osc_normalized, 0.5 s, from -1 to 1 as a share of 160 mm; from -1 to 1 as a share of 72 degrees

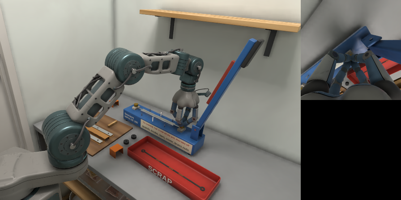R 651 -247 107, 0 0 -100, -100 -7 0, 4, tips 0 -12 154, 12 0 155, 0 11 155, -11 0 155. Base. Camera -69 -572 587, 74 51 -44, 60 -80 6

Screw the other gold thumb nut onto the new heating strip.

[0.001, 0.002, -0.007, 0.000, 0.000, 0.000, 0.67, 0.000, -0.107, 0.046, 0.164, 0.000, 0.076, 0.000, 0.173, 0.081, -0.160, 0.000, 0.075, 0.000, 0.000, 0.000]
